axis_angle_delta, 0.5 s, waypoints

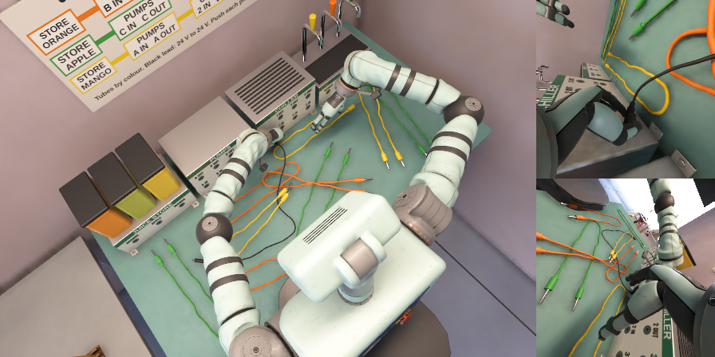R 451 -331 147, 12 1 -99, 0 100 1, 81, tips 13 -10 103, 18 89 104, 3 90 105. L 573 -190 39, 43 -2 -90, 11 99 2, 0, tips 24 -32 89, 15 -47 92, 5 -38 53. Base. Camera 54 115 1104, 36 -17 -92, -64 -76 -10

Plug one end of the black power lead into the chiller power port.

right position: 0.1 0.1 0.0; rotation: -0.75 0.66 0.04 0.1; thumb: 0.0 0.0 0.0; index: 0.0 0.0 0.0; middle: 0.0 0.0 0.0
left position: -1.1 0.4 -0.2; rotation: 0.10 -0.67 -0.74 13.4; thumb: -0.7 -0.6 -0.3; index: 0.2 1.0 -0.5; middle: 0.0 0.0 0.1
base: 0.0 0.0 0.0
